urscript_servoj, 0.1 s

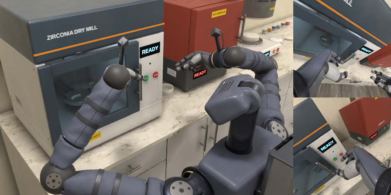R joints 124 48 -60 129 -101 99 -33, 420 -112 1233, 58 68 -45, 73 -67 -7, 16, tips 15 25 124, 15 68 125, 6 43 74, -10 40 66, -22 39 60. L joints 102 47 -39 115 93 -88 117, 422 92 1249, 10 -89 -44, -95 -21 21, 17, tips 15 -24 124, 15 -69 126, 6 -44 75, -10 -40 66, -21 -39 60. Torso joints 547. Camera -322 653 1705, 67 -55 -50, -63 -77 0
servoj([2.1645, 0.8363, -1.0526, 2.2457, -1.7686, 1.7282, -0.5815]) # right
rq_move(213) # right
set_thumb([0.015, 0.025, 0.124]) # right
set_index([0.015, 0.068, 0.125]) # right
set_middle([0.006, 0.043, 0.074]) # right
set_ring([-0.010, 0.040, 0.066]) # right
set_little([-0.022, 0.039, 0.060]) # right
servoj([1.7869, 0.8131, -0.6726, 2.0136, 1.6160, -1.5319, 2.0409]) # left
rq_move(209) # left
set_thumb([0.015, -0.024, 0.124]) # left
set_index([0.015, -0.069, 0.126]) # left
set_middle([0.006, -0.044, 0.075]) # left
set_ring([-0.010, -0.040, 0.066]) # left
set_little([-0.021, -0.039, 0.060]) # left
set_torso([0.547])

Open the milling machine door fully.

servoj([2.1650, 0.8520, -1.0606, 2.2332, -1.7492, 1.7477, -0.6365]) # right
set_little([-0.021, 0.039, 0.060]) # right
servoj([1.9317, 0.7069, -0.8228, 1.9966, 1.5223, -1.6329, 2.2044]) # left
set_thumb([0.015, -0.024, 0.125]) # left
set_index([0.015, -0.070, 0.126]) # left
set_little([-0.021, -0.039, 0.059]) # left
set_torso([0.548])
